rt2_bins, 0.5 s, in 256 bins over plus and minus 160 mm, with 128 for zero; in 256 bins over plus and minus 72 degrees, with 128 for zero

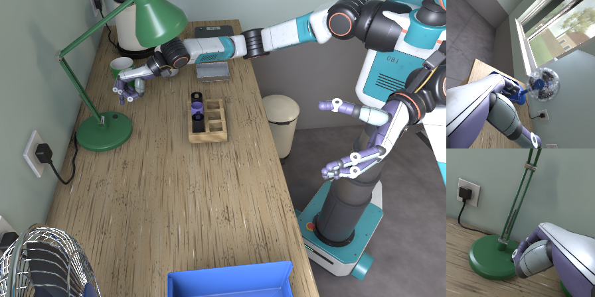R 511 -651 76, 49 -5 -87, 56 -75 35, 0, tips 29 53 84, 17 54 121, 6 41 95, -10 36 89, -23 39 84. L 531 -14 341, 57 -82 -6, -75 -55 36, 93, tips 15 10 122, 21 -103 119, 4 -105 123, -13 -106 119, -28 -101 98. Camera 939 93 725, -53 -43 -73, -63 78 0

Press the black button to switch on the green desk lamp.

0 136 120 120 128 128 128 255 127 127 128 128 127 127 129 126 125 128 126 123 129 128 127 127 127 128 128 128 128 0 128 128 128 128 128 128 128 128 128 128 128 128 128 128 128
